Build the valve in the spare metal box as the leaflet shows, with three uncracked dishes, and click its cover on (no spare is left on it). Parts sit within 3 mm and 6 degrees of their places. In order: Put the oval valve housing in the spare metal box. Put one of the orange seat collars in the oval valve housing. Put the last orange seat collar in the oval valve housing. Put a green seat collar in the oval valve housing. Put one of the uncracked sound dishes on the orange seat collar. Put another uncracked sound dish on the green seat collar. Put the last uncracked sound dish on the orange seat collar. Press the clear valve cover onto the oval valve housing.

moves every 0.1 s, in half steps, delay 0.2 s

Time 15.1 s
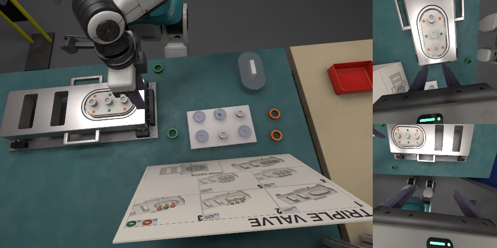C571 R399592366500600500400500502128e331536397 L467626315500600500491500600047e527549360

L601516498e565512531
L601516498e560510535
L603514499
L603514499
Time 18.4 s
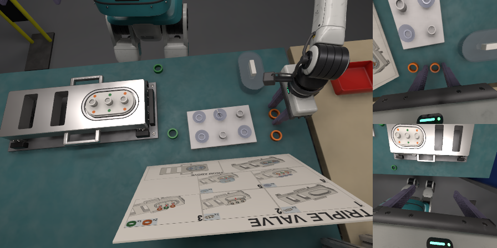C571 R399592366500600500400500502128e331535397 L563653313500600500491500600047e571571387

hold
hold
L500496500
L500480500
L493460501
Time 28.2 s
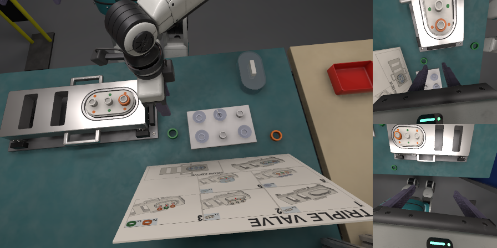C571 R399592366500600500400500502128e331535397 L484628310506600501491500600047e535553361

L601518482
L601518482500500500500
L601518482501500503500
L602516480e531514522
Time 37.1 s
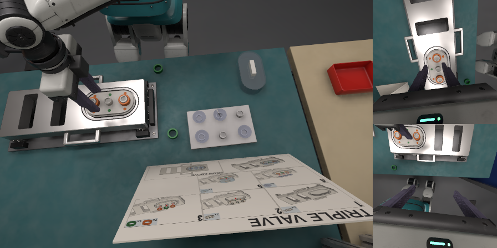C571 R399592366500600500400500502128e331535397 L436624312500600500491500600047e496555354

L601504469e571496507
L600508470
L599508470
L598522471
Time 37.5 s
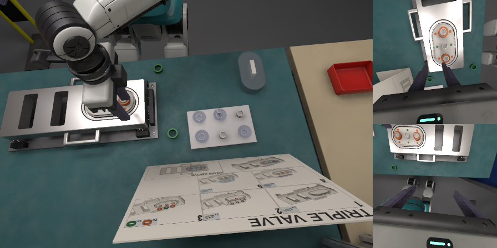C571 R399592366500600500400500502128e331535397 L458624306499600500491499600047e513554355

L590538474
L573560478
L552574485
L530570491
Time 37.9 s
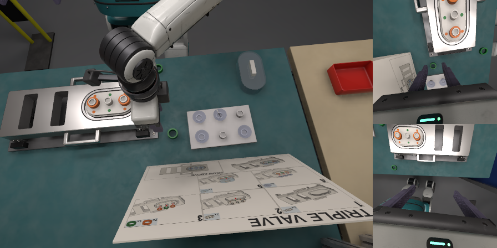C571 R399592366500600500400500502128e331536397 L478630299500600501491499600047e526557356

L512554495
L503534499
L500518500
hold
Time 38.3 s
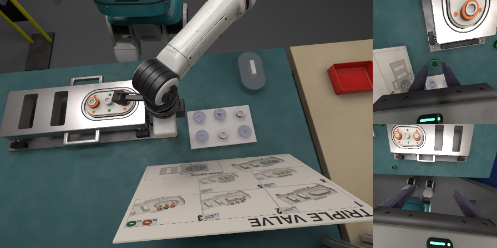C571 R399592366500600500400500502128e331535397 L484644298500600501491499600047e530564355

L500502500
hold
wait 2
L498516499
L497534501
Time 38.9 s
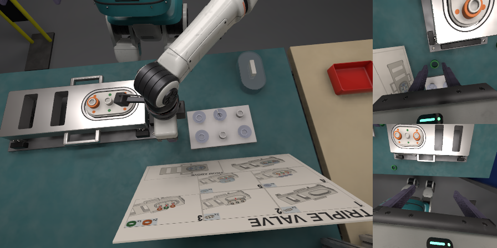C571 R399592366500600500400500502128e331535397 L484645298500600501491499600047e530565355

L497538501
L497530501
L500516500
hold
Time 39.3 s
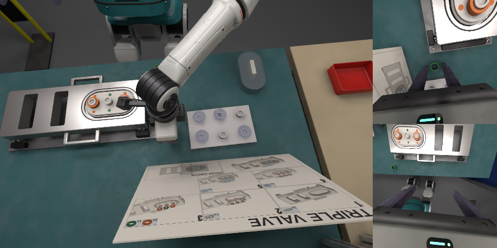C571 R399592366500600500400500502128e331535397 L483651298500600501491499600047e530568354

hold
L500500500500500500478
hold
hold
hold
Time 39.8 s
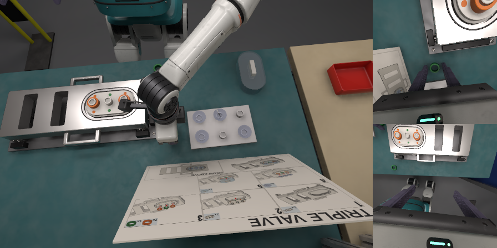C571 R399592366500600500400500502128e331535397 L483653298500600501491499600047e530569354

hold
hold
L500496500e499492502
L500478500e502482505
L497456501e502478505
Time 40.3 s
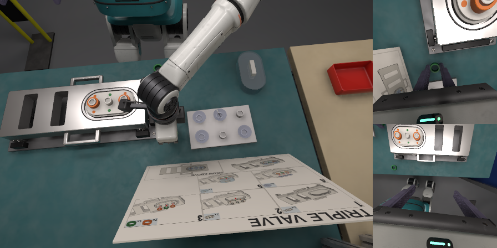C571 R399592366500600500400500502128e331535397 L483653298500600501491499600031e530569354

L492430502e498466508
L483412507
L465408515
L447418521
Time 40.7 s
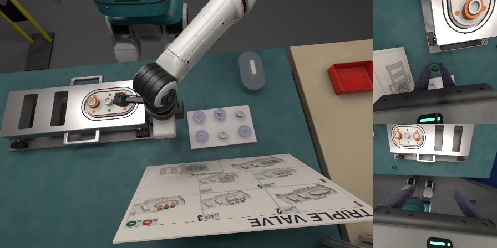C571 R399592366500600500400500502128e331536397 L483644298500600500491500600031e530564355

L427440529
L413460534
L406480540
L403494540
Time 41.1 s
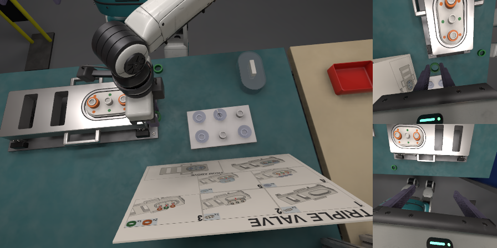C571 R399592366500600500400500502128e331536397 L471626302500600501491499600031e524555356

L404502539e440490497
L410504535
L430510528
L450516521
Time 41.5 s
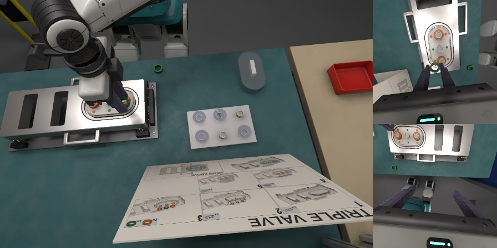C571 R399592366500600500400500502128e331535397 L450624311500600501491499600031e511553355

L475516509
L494514503
hold
hold
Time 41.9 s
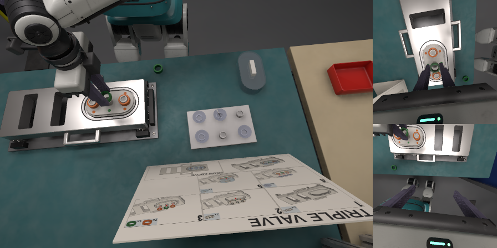C571 R399592366500600500400500502128e331535397 L439626316500600501491499600031e503553354

hold
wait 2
L498502499
L498504499
L498506499
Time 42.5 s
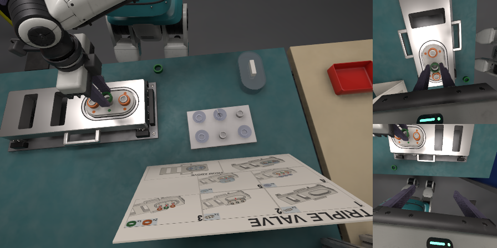C571 R399592366500600500400500502128e331536397 L439627316500600501491499600031e503554354

L498506499
L498506499
L500508500
L500510500
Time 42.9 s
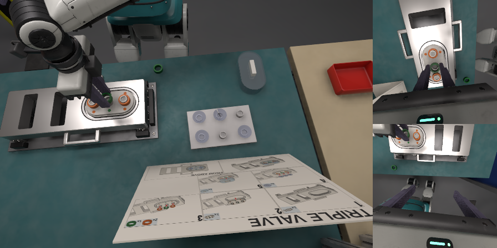C571 R399592366500600500400500502128e331536397 L438629316500600501491499600031e503555354

L500512500
L500518500
L500500500
hold
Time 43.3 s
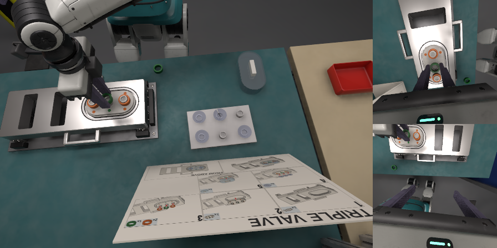C571 R399592366500600500400500502128e331535397 L438629316500600500491500600031e502555354

hold
hold
hold
hold
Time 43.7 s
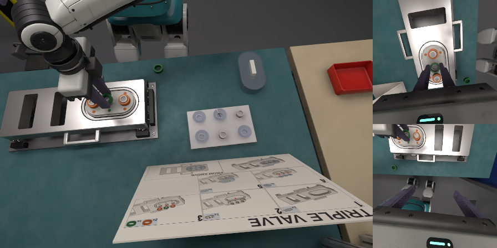C571 R399592366500600500400500502128e331536397 L438630316500600501491499600031e503555354

L503500499
L504500500
L504502502498500499500
hold
L503506499
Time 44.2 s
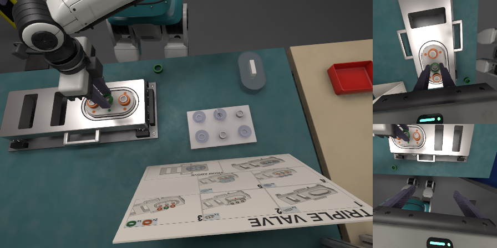C571 R399592366500600500400500502128e331536397 L438630316500600501491499600031e503555354

L503510499
L503512499
L502512501
L502512501
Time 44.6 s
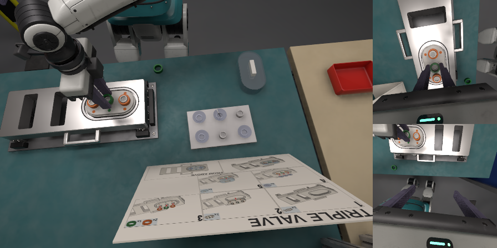C571 R399592366500600500400500502128e331536397 L438631316500600500491500600031e503555354

L503510499500500500516
hold
hold
L502504501
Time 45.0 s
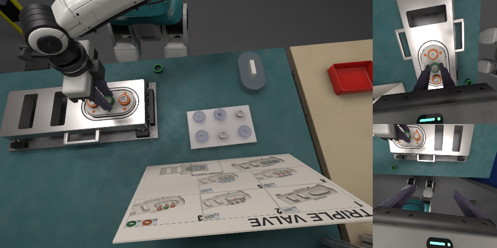C571 R399592366500600500400500502128e331536397 L438633316500600500491500600031e503556353

hold
hold
hold
hold
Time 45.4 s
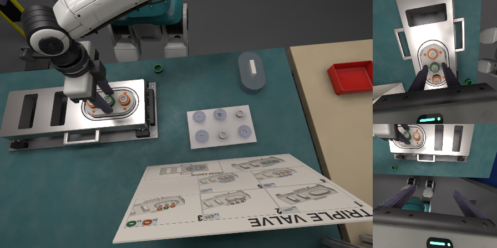C571 R399592366500600500400500502128e331536397 L439633316500600500491500600047e504556353

L500484500
L505468498500500500503
L525460496
L550462491
L576476487
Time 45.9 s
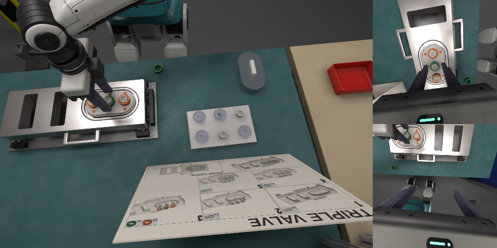C571 R399592366500600500400500502128e331536397 L439630316500600500491500600047e504555354

L594494483
L599506481
L599512481e571504516
L601516482e567504519
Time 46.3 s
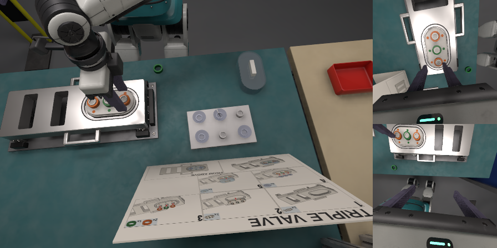C571 R399592366500600500400500502128e331536397 L455624313500600500491500600050e517553356

L601514482
L601514482
L599516481
L599514481
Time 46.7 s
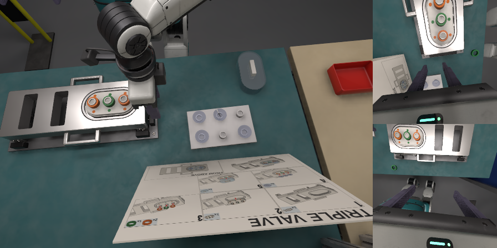C571 R399592366500600500400500502128e331536397 L477627309500600500491500600050e533554360

L601514482
L601514482
L599514481e536510522
L599514481
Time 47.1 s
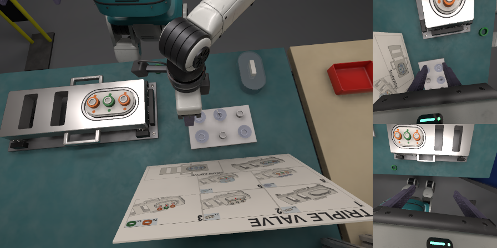C571 R399592366500600500400500502128e331536397 L499631305499600500491500600050e545558364

L599514481
L596518482
L589520483
L568522487
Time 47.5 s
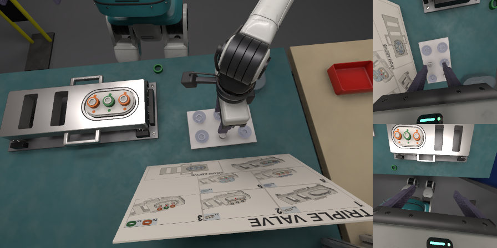C571 R399592366500600500400500502128e331536397 L521634300499600500491500600050e553562369

L546524491
L523520495
L507514499
L500506500
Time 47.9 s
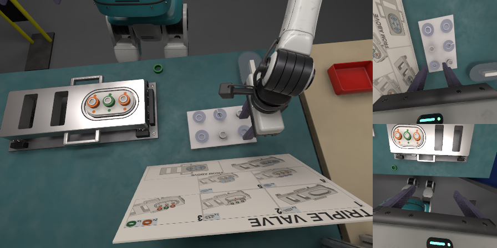C571 R399592366500600500400500502128e331536397 L537639297499600500491500600050e556566370

hold
hold
hold
hold
L497516501
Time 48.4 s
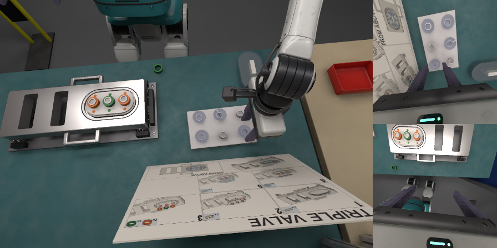C571 R399592366500600500400500502128e331536397 L538641297500600500491500600050e556567370

L497532501
L498534499500498500500
L500526500
L500514500
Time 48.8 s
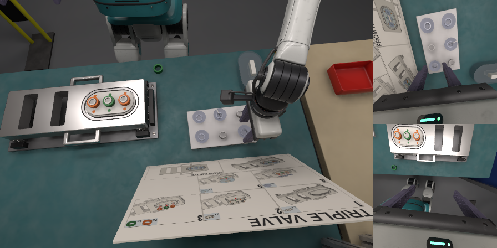C571 R399592366500600500400500502128e331536397 L537645297500600500491500600050e556568370

hold
hold
L500500500500500500486
hold
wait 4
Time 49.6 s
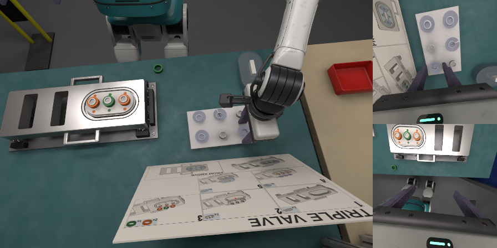C571 R399592366500600500400500502128e331536397 L537648297500600500490500600050e556569369

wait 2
L500498500
L500484500
L496464500
L477448505e495470502
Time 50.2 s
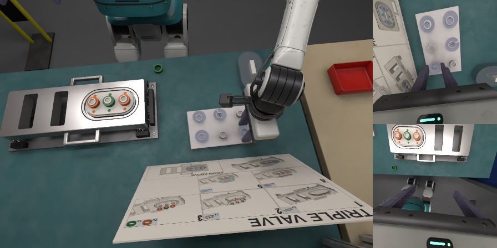C571 R399592366500600500400500502128e331536397 L537647297500600500490500600039e556569369

L454438509
L431446515
L413462521
L403474522
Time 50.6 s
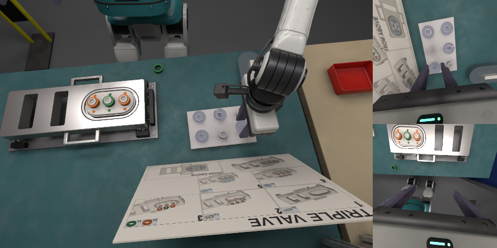C571 R399592366500600500400500502128e331535396 L532637298500600500491500600039e555564370

L400480521
L399486522e464476483
L399488522
L402488522
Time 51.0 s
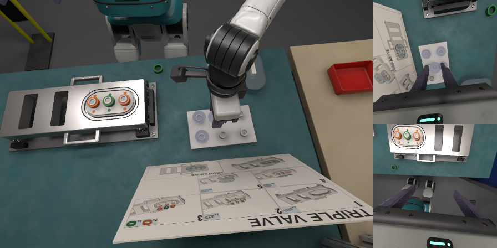C571 R399592366500600500400500502128e331535396 L512630303500600500490500600039e550559367

L401488523
L399486522
L399486522
L399488522
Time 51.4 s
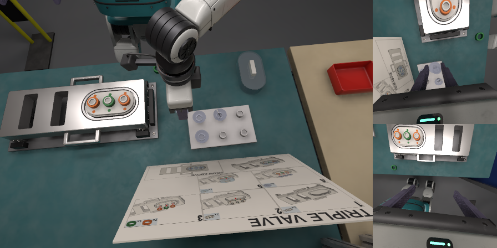C571 R399592366500600500400500502128e331535397 L490628308500600500490500600039e541555363

L400488521e434484482
L403490520
L407494520
L427504517
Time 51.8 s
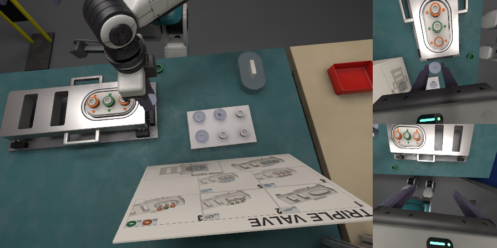C571 R399592366500600500400500502128e331535397 L467625313500600500490500600039e527552358

L450510512
L475512504
L493514501
hold
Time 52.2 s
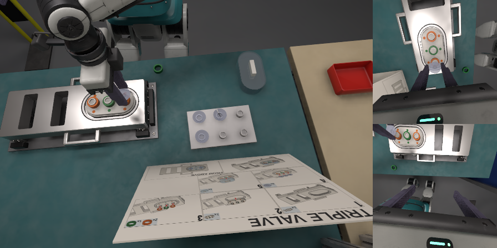C571 R399592366500600500400500502128e331535397 L451625317500600500490500600039e515552356

hold
hold
hold
hold
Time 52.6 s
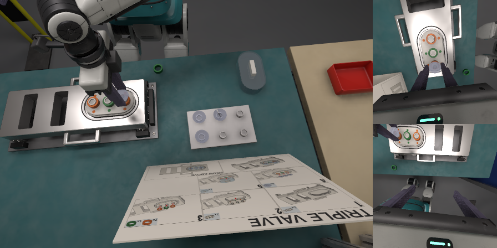C571 R399592366500600500400500502128e331536397 L450627317500600500490500600039e514552355

L500504500
L500508500
L500514500
L500514500
L500510500
L500506500500500500511
